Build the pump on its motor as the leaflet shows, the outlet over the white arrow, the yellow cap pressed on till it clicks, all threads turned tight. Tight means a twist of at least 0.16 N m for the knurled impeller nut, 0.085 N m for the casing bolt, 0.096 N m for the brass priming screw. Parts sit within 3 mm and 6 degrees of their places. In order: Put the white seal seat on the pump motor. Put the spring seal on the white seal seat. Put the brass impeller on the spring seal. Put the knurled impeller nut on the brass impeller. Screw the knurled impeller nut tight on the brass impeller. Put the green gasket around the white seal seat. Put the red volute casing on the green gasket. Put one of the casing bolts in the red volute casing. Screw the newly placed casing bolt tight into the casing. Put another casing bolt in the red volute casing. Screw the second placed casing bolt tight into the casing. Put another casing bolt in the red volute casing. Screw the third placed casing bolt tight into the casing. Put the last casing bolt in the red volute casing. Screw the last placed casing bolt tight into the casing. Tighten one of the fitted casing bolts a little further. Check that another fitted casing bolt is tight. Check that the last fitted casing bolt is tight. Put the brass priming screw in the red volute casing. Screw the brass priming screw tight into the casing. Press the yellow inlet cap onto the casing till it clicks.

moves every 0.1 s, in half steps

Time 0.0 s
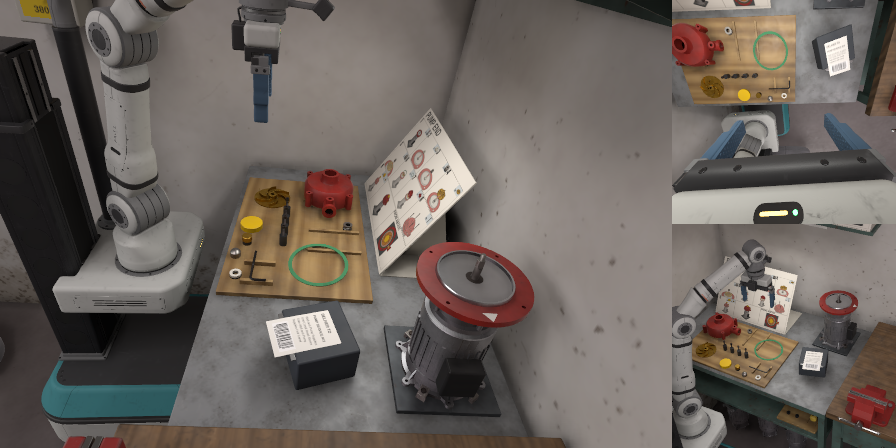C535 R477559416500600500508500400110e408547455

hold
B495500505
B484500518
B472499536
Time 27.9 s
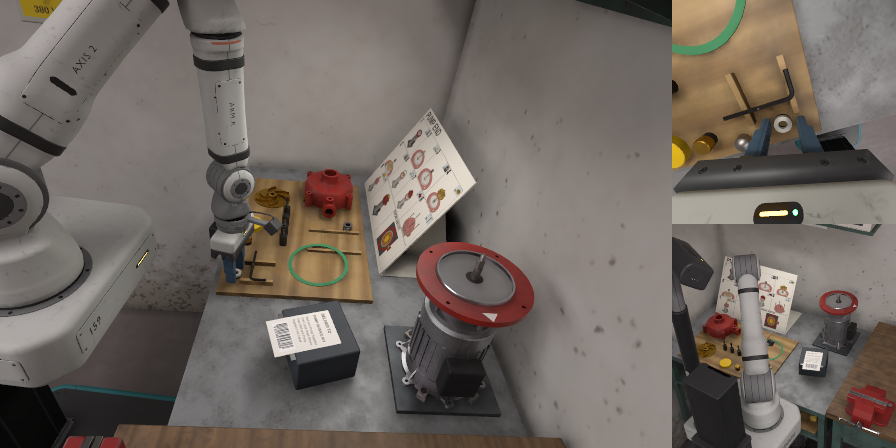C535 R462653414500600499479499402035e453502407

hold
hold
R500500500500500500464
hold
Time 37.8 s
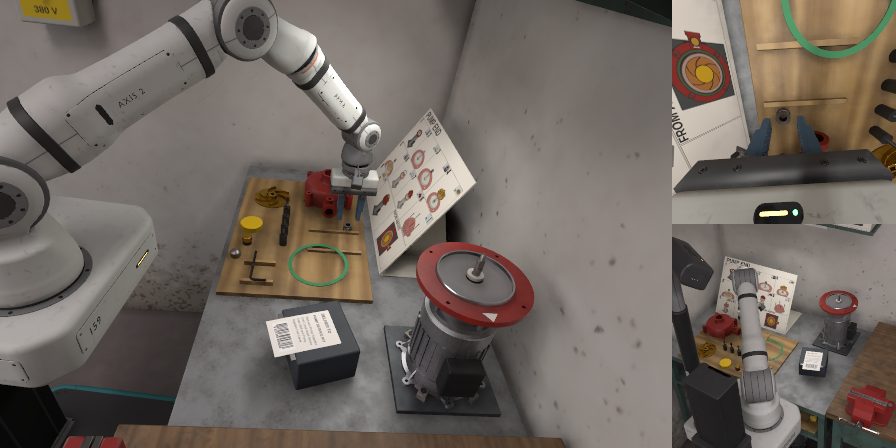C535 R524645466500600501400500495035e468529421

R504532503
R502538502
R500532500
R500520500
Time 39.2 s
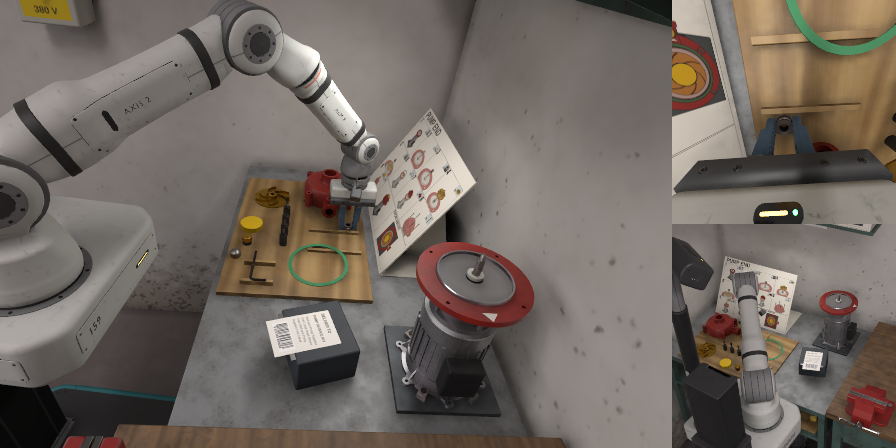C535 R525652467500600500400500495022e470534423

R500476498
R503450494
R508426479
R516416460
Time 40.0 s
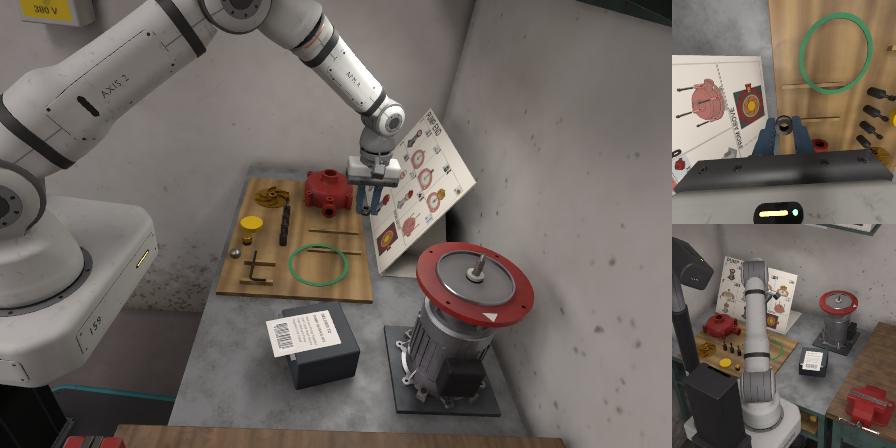C535 R533626447500600501400500495022e467517409

R534438417
R534440419
R534438419
R534438419
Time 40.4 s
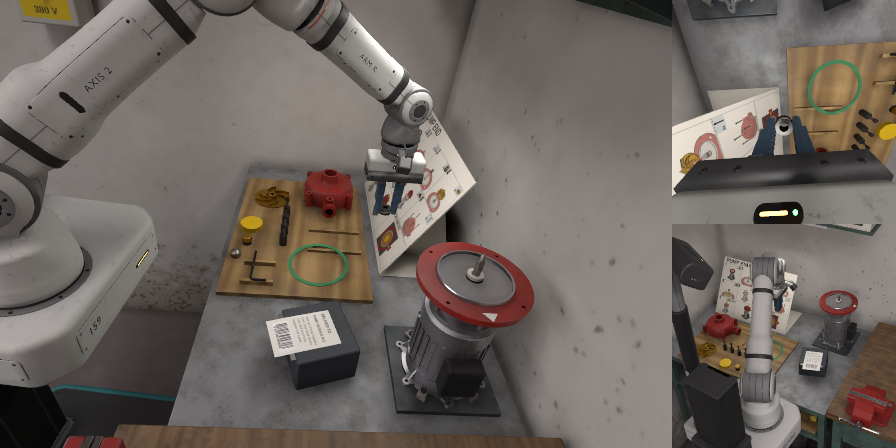C535 R540612429500600501400500495022e467510398

R534438417
R534438419
R534440419
R534440419
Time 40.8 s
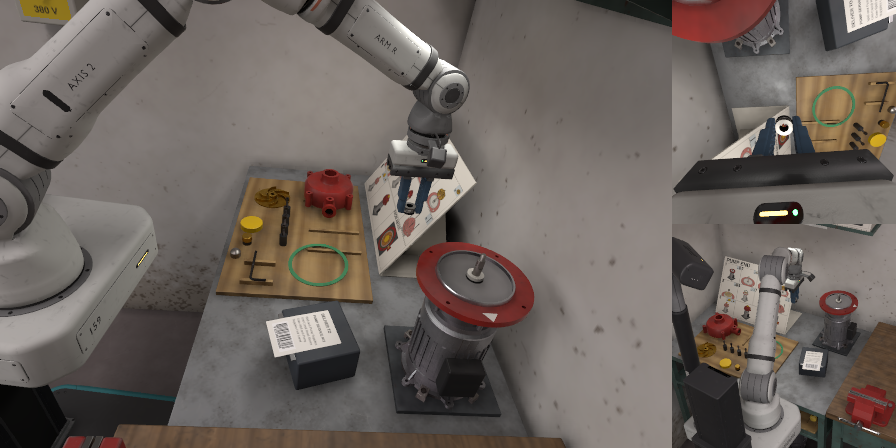C535 R547599411500600501400500495022e466505388

R534440417
R534438417
R534440417
R534444417
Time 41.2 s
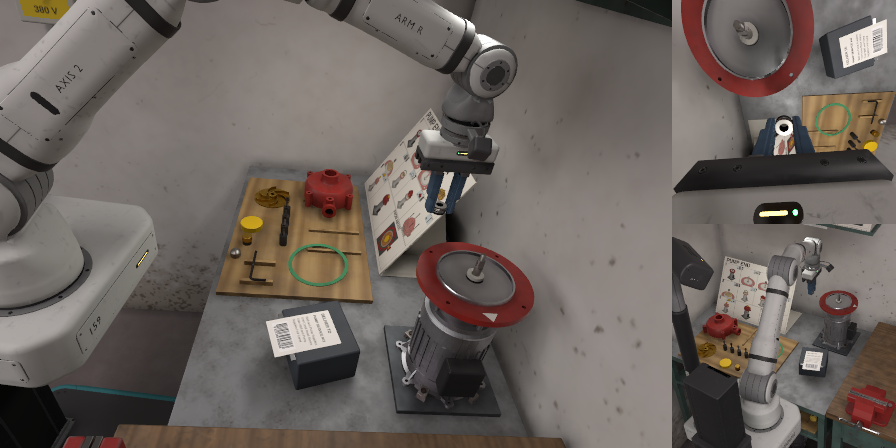C535 R555586393500600501400500495022e467504379

R537456411
R538468407
R538484407
R534498415
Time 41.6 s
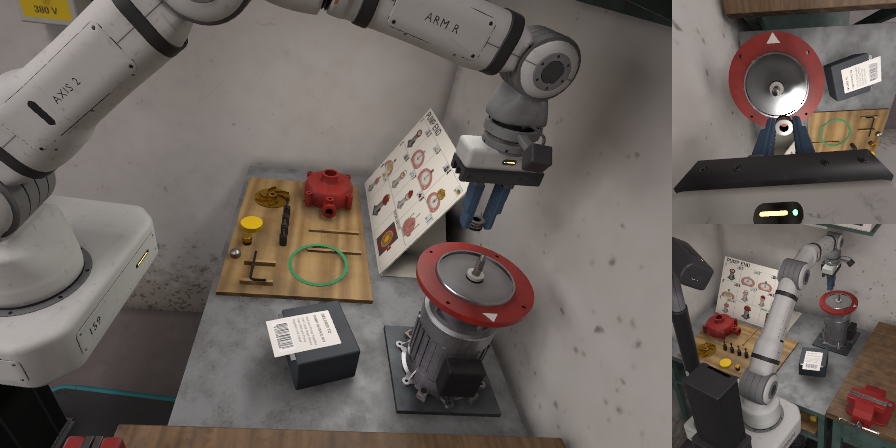C535 R563580374500600501400500494022e471507370

R524512439
R512520468
R504514489498502500500
hold
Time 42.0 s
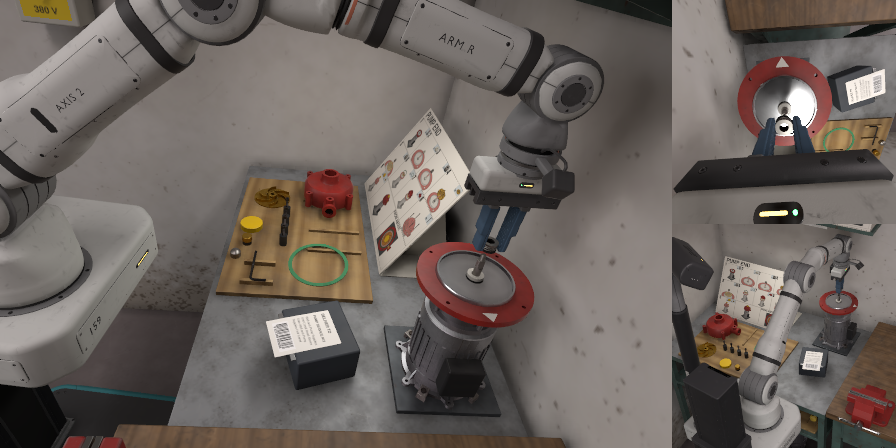C535 R565583367499600500400499495022e474511367

R500500502500500500500
hold
hold
R498508500
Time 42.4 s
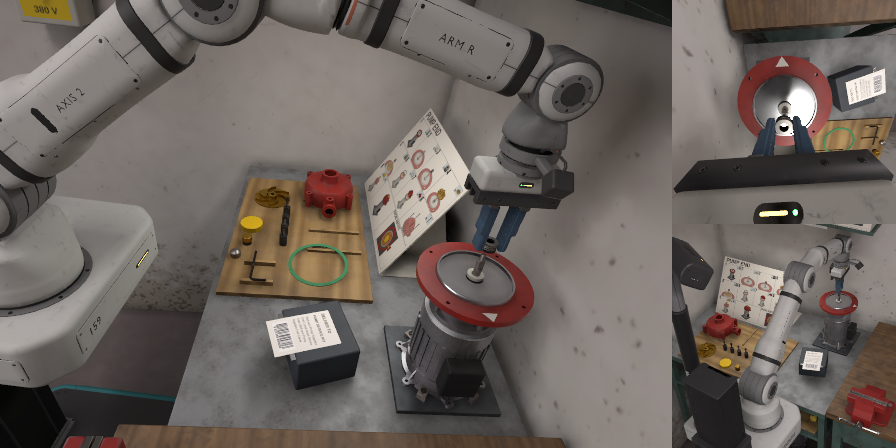C535 R565584367499600501400499495022e474511367

R496518499
R496524499
R498528500
R500532502
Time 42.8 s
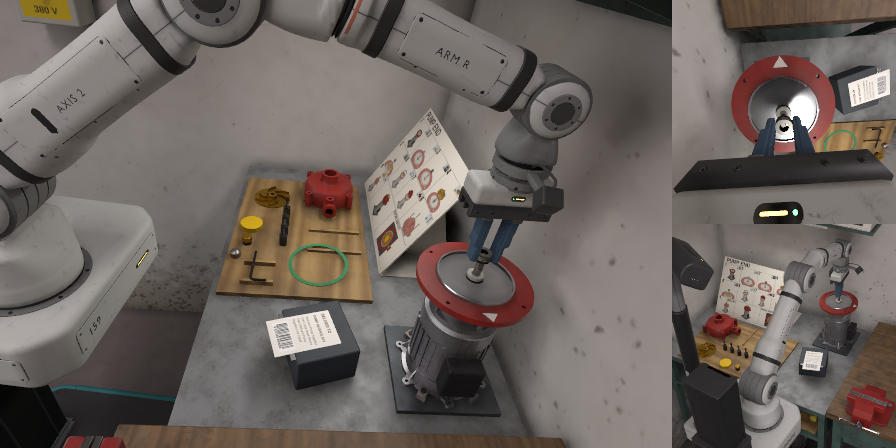C535 R565589367499600501400499495022e475511367

R502532502
R500532502
R500528502502500500500
R500518502
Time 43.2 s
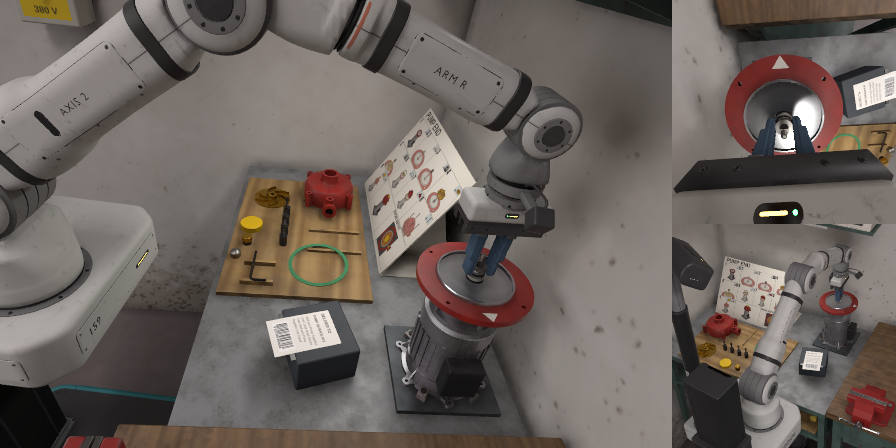C535 R565595367499600501400499495022e476513367

hold
hold
R500500502500500500510
hold
hold
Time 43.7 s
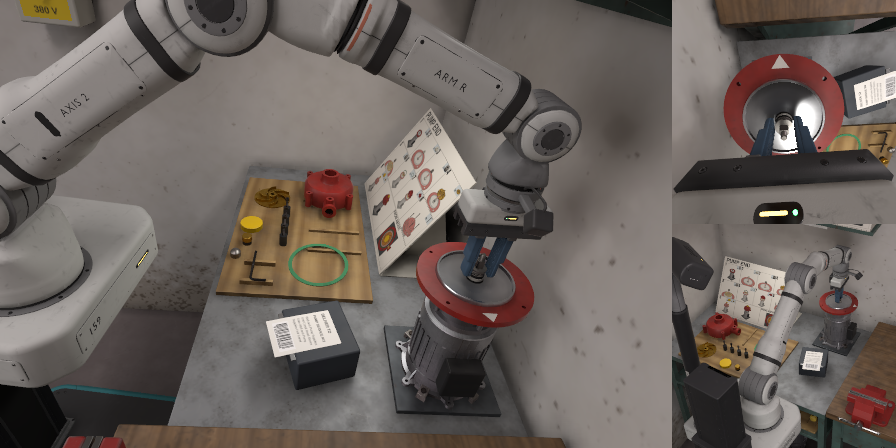C535 R565596367499600501400499495030e476513366

hold
hold
R498498500
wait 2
R500500500
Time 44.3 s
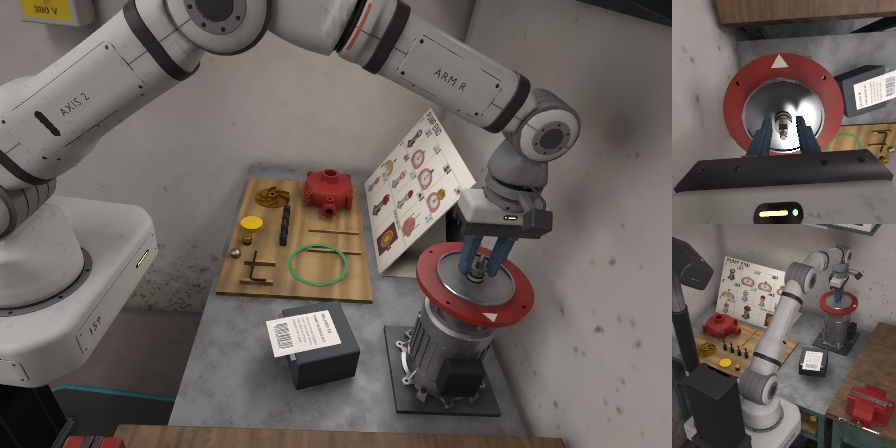C535 R565596367499600501400499495032e476513367

R500496500
R500478500
R500454502
R494428509
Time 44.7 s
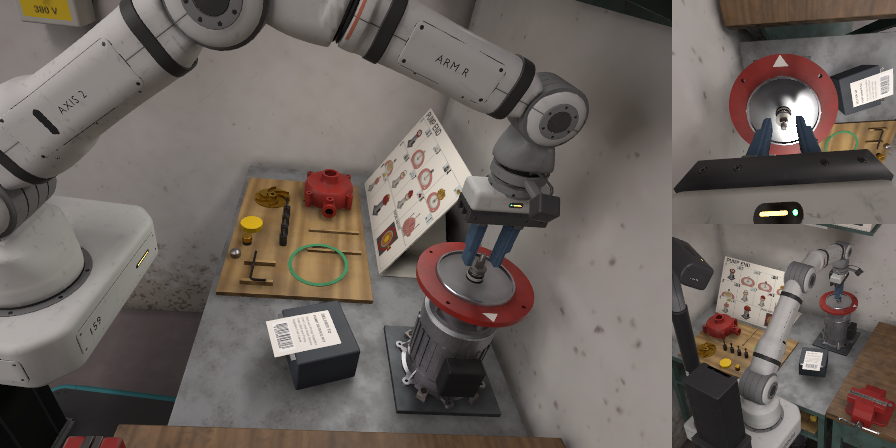C535 R565589368499600501400499495032e475512367

R484418519500500500540
R467446545500500500540
R451490568500500500540
R442520581500500502540
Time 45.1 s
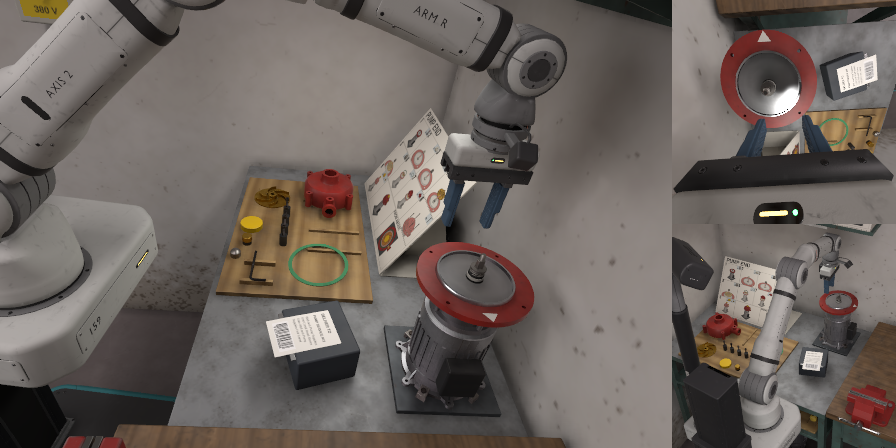C535 R556581379499600501400499495054e468504371

R441532578500500502540
R443536579500500500540
R443536579500500500540
R443536579500500500534
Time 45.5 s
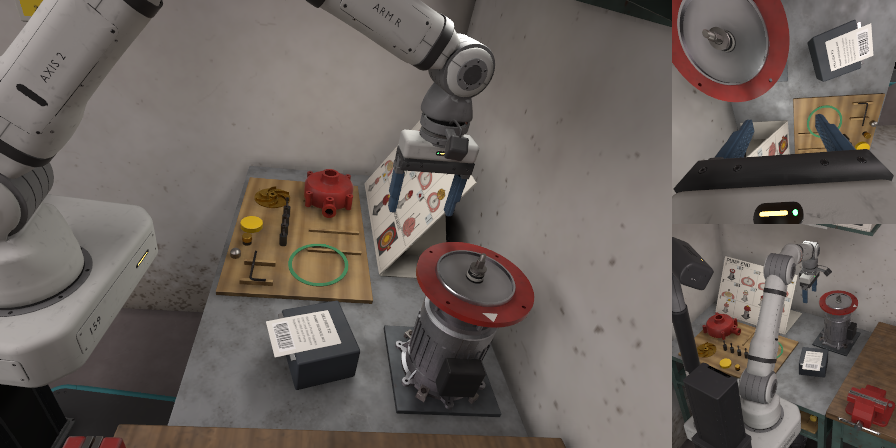C535 R544589396499600500400499495090e461498378

R443538579
R443536579502500500500
R443536579
R443536579
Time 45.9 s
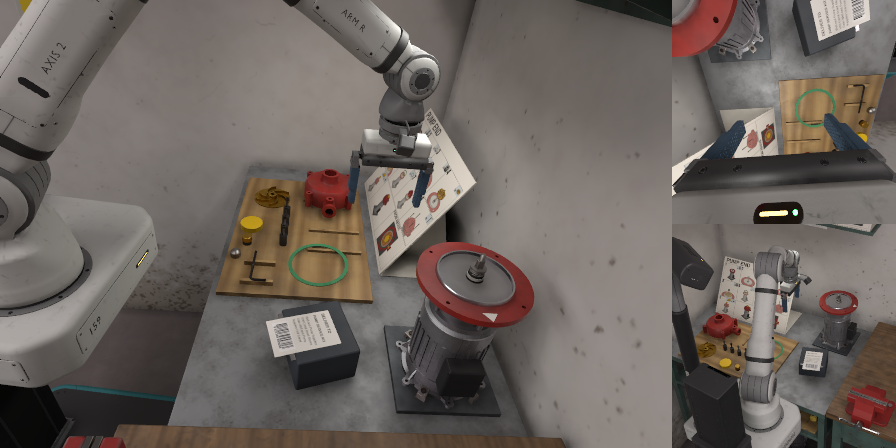C535 R531597413499600501400499495110e456496385

R442536581
R442536581
R441536578
R441538578
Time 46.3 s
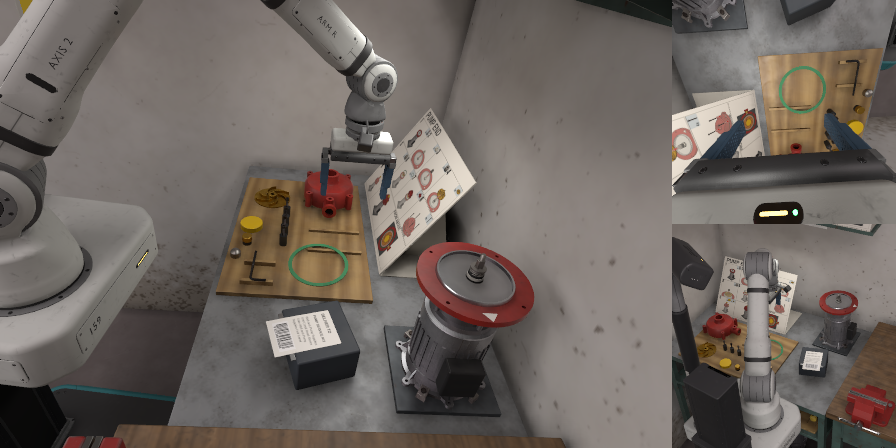C535 R519605430499600500400499495110e452496394

R443538579
R443536579
R443536579
R441538578
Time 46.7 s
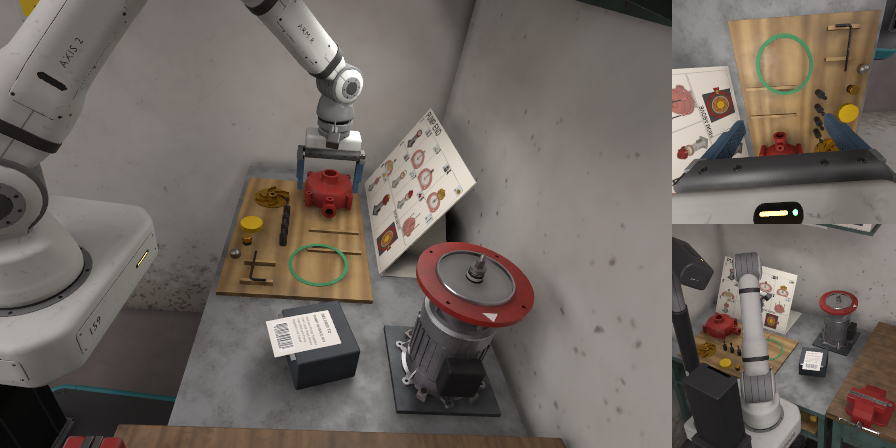C535 R506614448499600500400499495110e449498403

R441538578
R443536579
R443536579
R443536579
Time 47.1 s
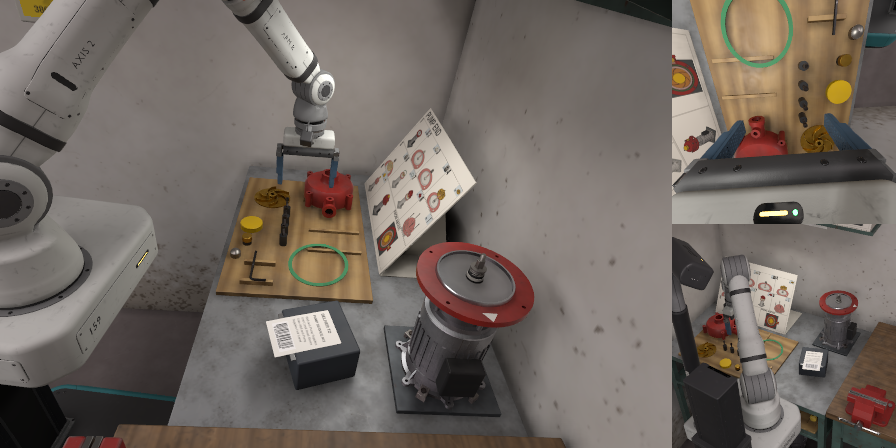C535 R494622465499600500400499495110e446502414

R441538578
R441536578
R443536579
R443538577
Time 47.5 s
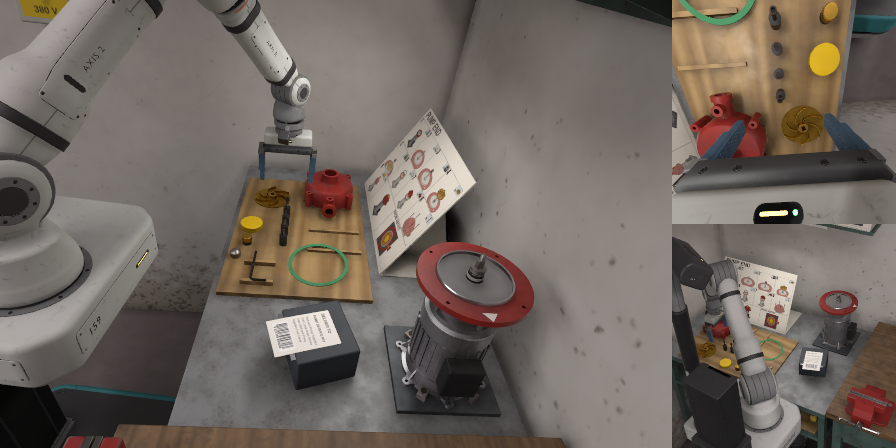C535 R481630482499600500400499495110e442508426

R443540575
R451548564
R462556550
R479554527
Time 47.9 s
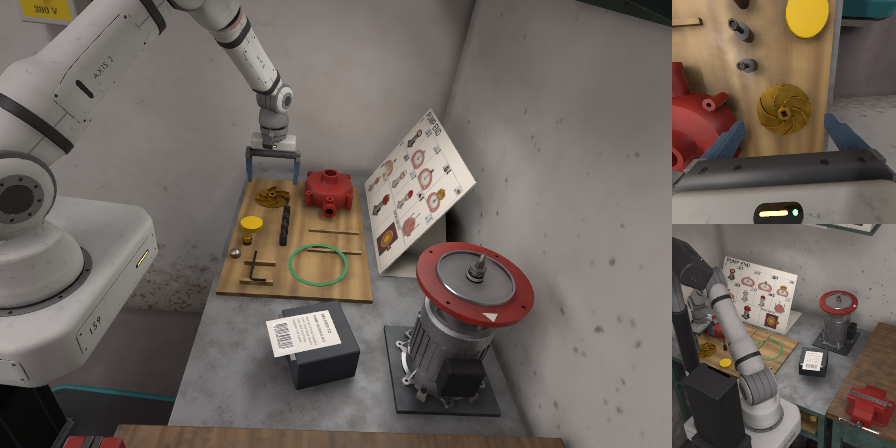C535 R472641495499600500400499495110e439517437

R492540509
R500520500
hold
R500500500
hold
R500502500
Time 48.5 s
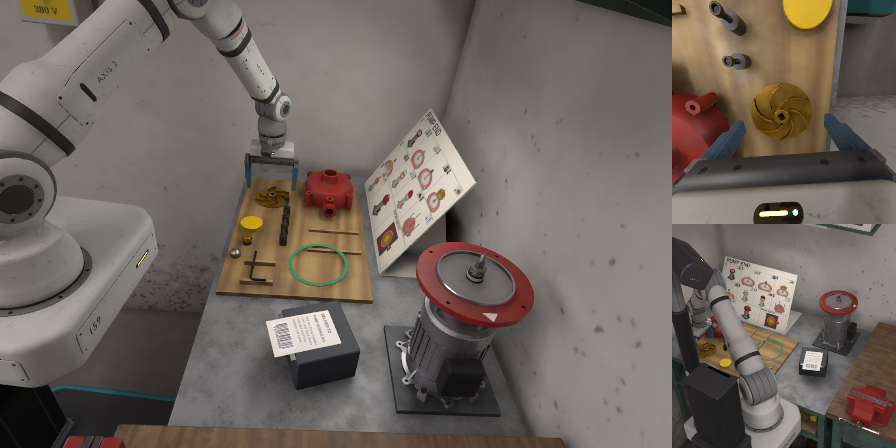C535 R472645495499600500400499495110e440521439

R504516499
R506530499
R504536499
R500534500
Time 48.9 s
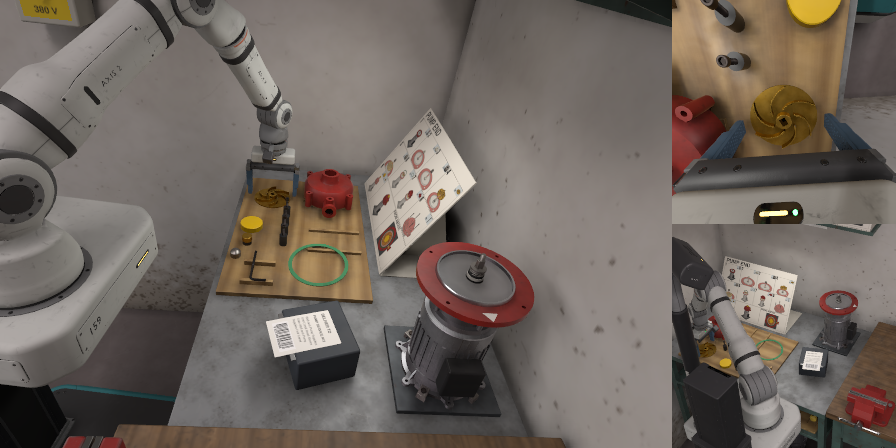C535 R472650495499600500400499495110e441524441

R500520500
R500506500
hold
R500500500500500500460
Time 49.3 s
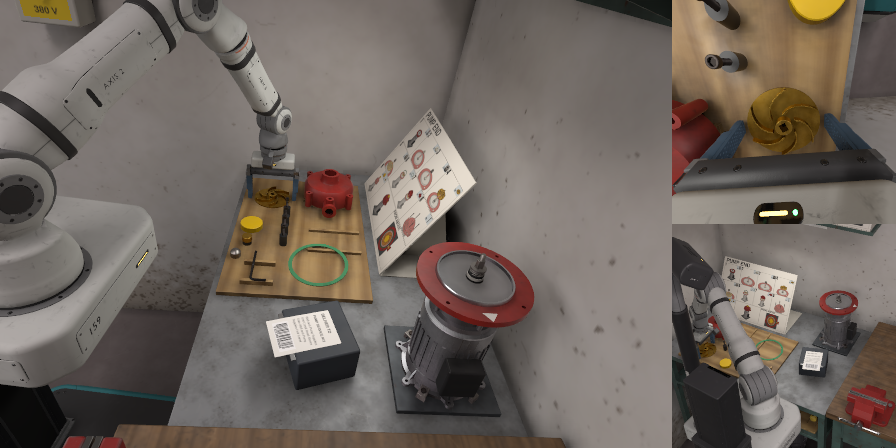C535 R472653495499600501400499495110e442526442

R500500500500500500460
R500500500500500500460
R498500500500500500460
R500500500500500500490
R500500500500500500490
R500500500500500500490
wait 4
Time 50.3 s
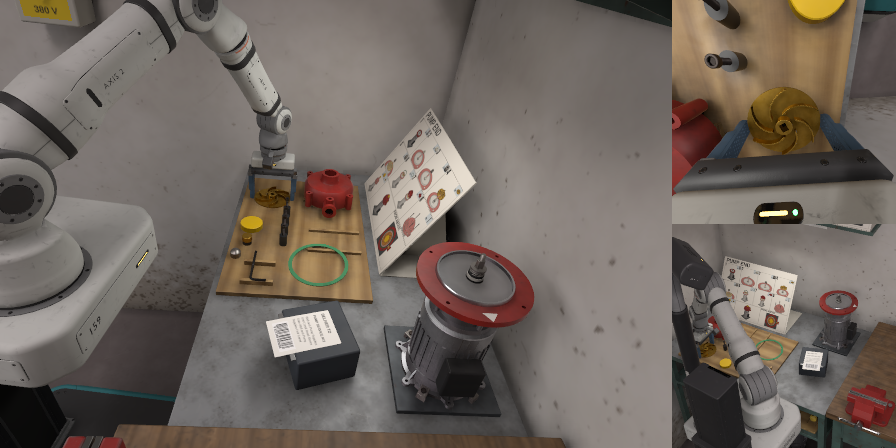C535 R472653495499600501400499495099e442526442

R500476500
R500448498
R508418489500496500500
R516404479500494500500
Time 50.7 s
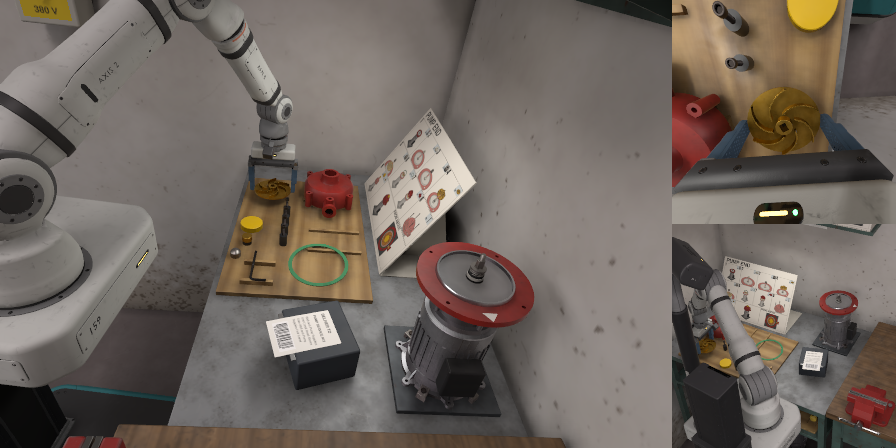C535 R473643494499600500400499494099e440519438

R530408461500490500500
R543420443500486500500
R554438429500482500500
R559452424500480500500
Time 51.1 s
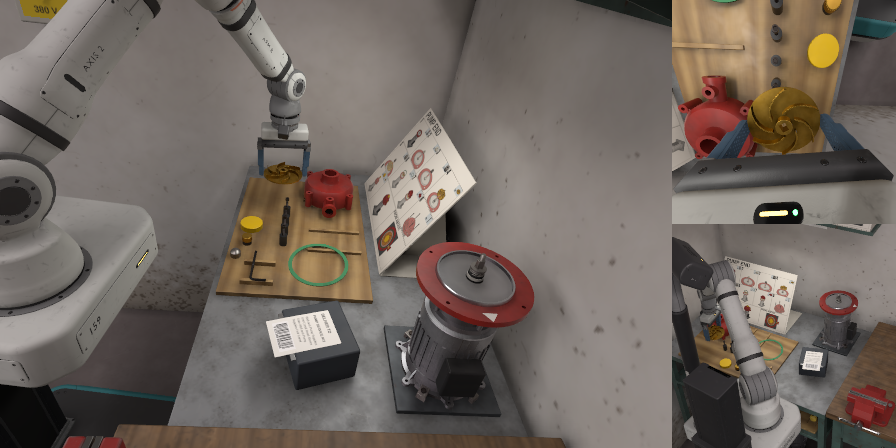C535 R482626483499600501401499484099e441507426

R560460420498480500500
R560460418498480500500
R560460418500478500500
R558462417500478500500
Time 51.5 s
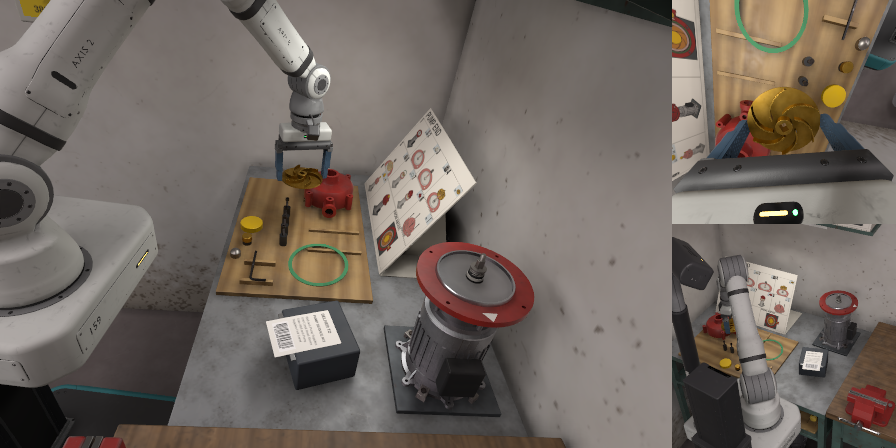C535 R494618465499600501405499468099e445501414

R560462420498480498500
R560460420498480498500
R560460418500480500500
R560460418500480500500
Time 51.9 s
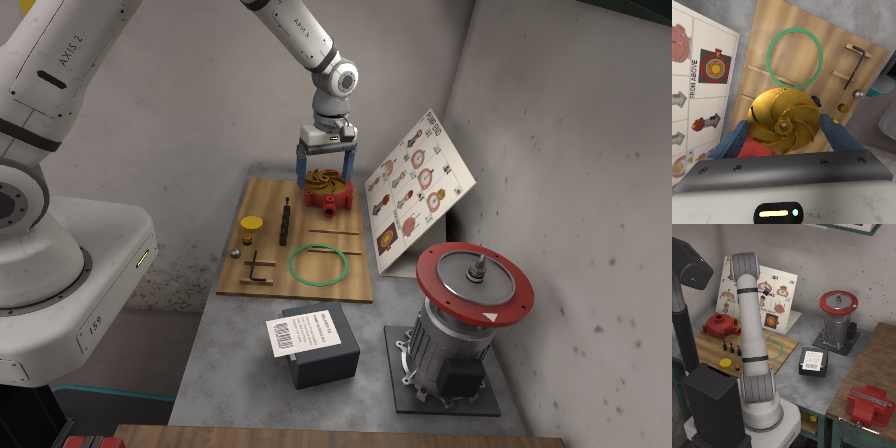C535 R507610447499600501411500454099e448497403

R560462418498478500500
R560460418498478500500
R560460418500480500500
R558462417500480500500
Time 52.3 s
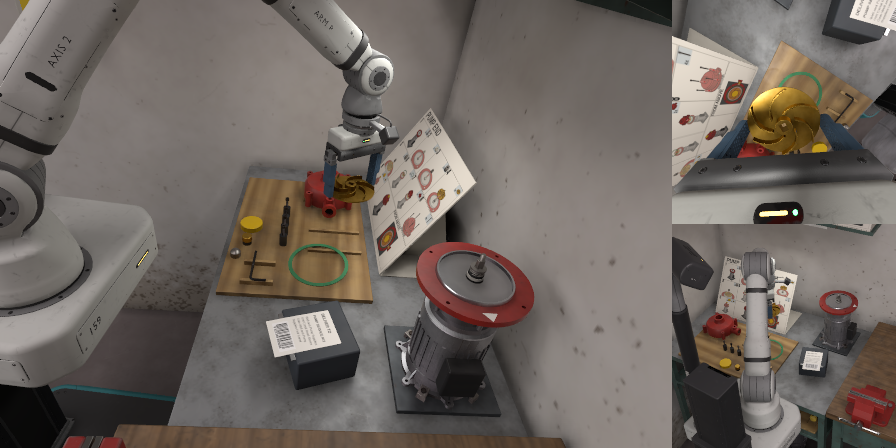C535 R520602429499600501420500440099e451495393

R560462420500480498500
R560460420498480500500
R558460417498478500500
R558462417500478500500
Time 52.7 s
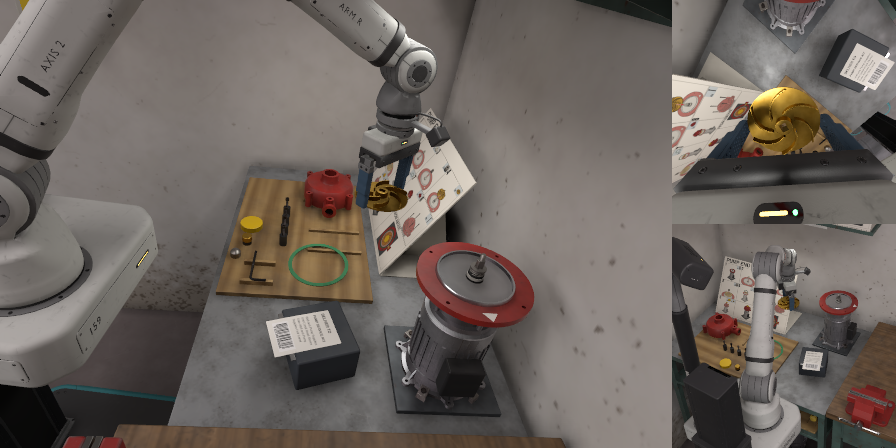C535 R533594411499600501431500428099e455495385

R558462417500480500500
R560462418498480500500
R560462418498480498500
R558464417500480498500
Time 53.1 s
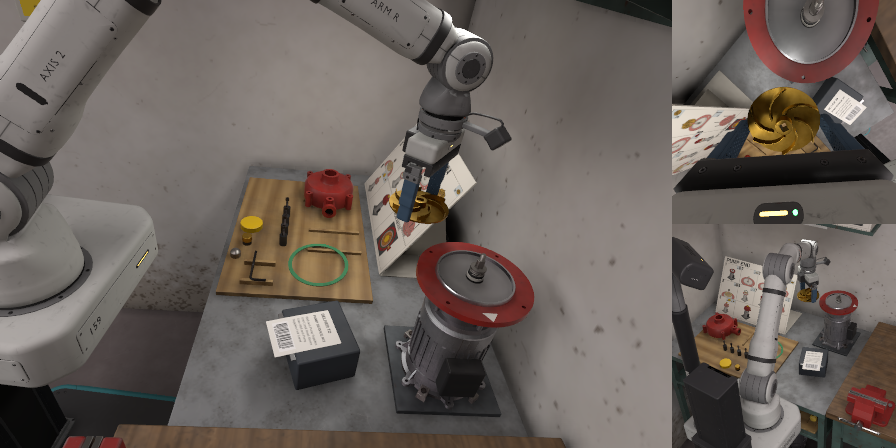C535 R546586393499600500443500418099e461498378

R561470416500478500500
R561480416500478500500
R560490420500480500500
R553498424500482500500
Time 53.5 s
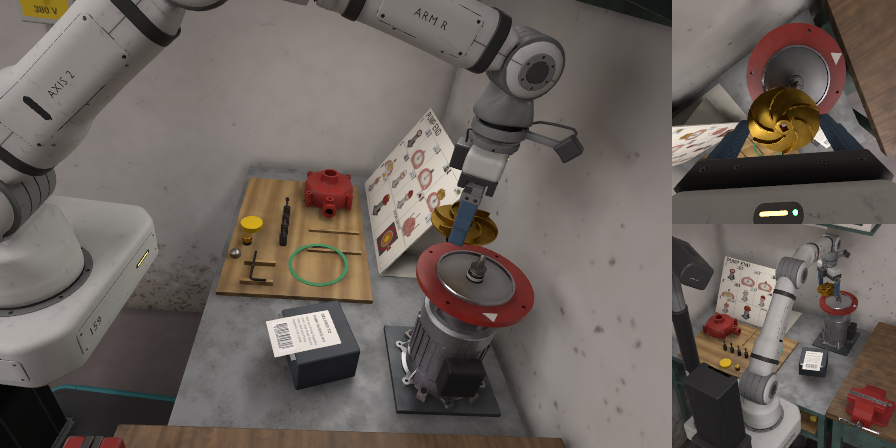C535 R559581375499600501457500410099e470506370

R536510448498488500500
R519520473498494498500
R506512491
hold
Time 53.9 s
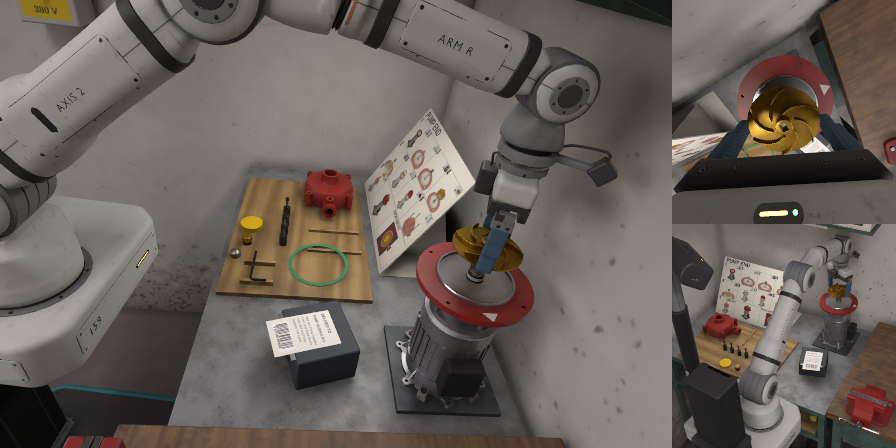C535 R565584368499600500463500407099e474511367

hold
R500498502
R500500502
R498506500
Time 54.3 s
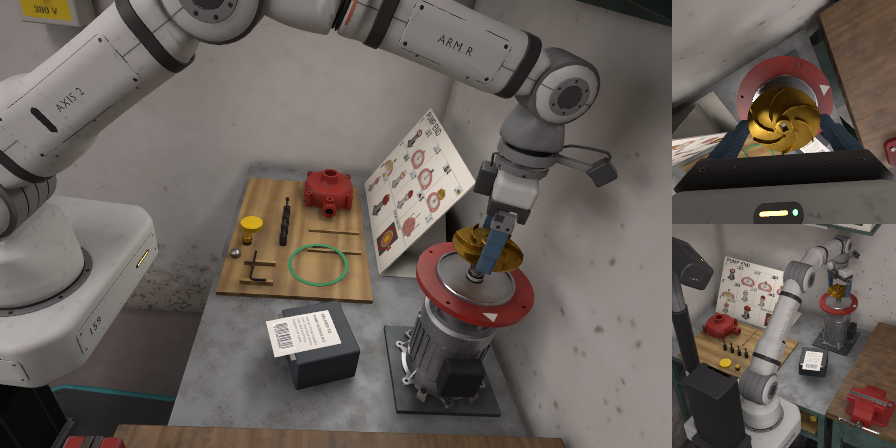C535 R565584368500600500462500407099e474511367

R496514497
R496524497
R498528500
R500526500
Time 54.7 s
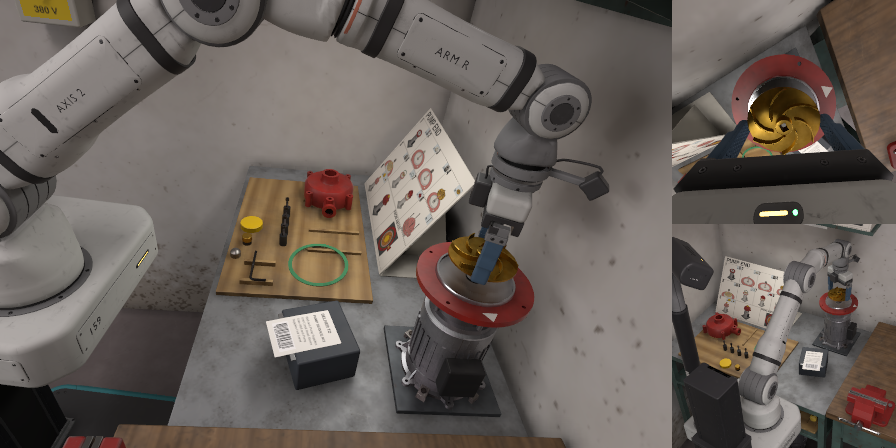C535 R565589367500600500462500407099e475511367

R498522502
R498512500
hold
hold
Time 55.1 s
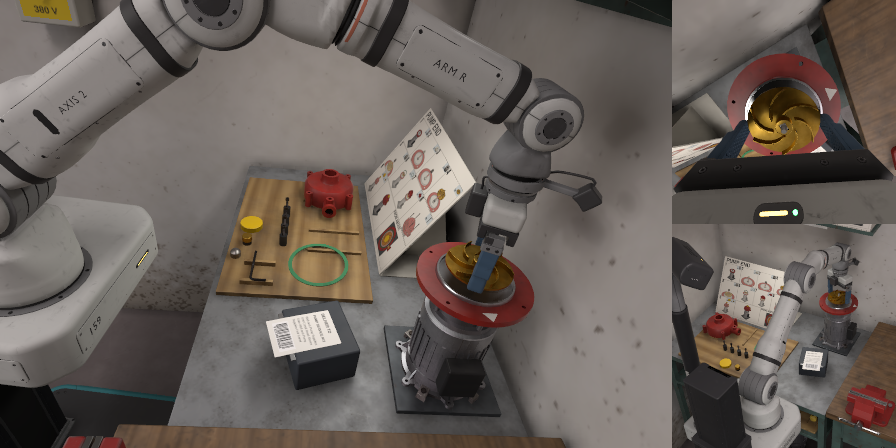C535 R565593367500600500462500407099e475512367

R500500500502500502510
hold
R500500500500500500500
hold
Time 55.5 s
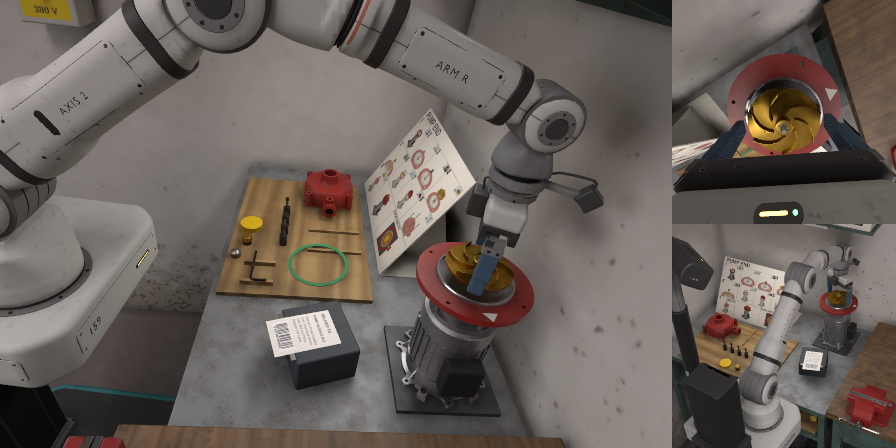C535 R565593367499600501462500407109e476512367

hold
hold
R500478500
R495452503500498500460
R479436512500490500460
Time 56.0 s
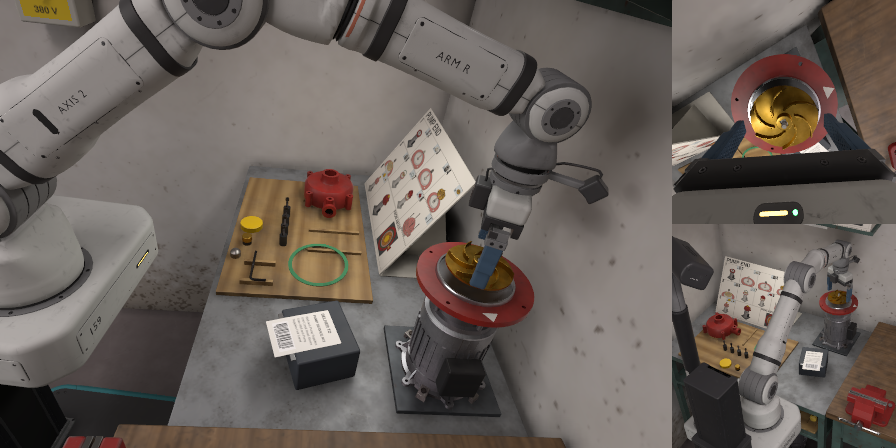C535 R564588368499600501463500407109e474511367

R461438523500482500460
R443474532500472500460
R433516540500466500460
R429536544500464500460
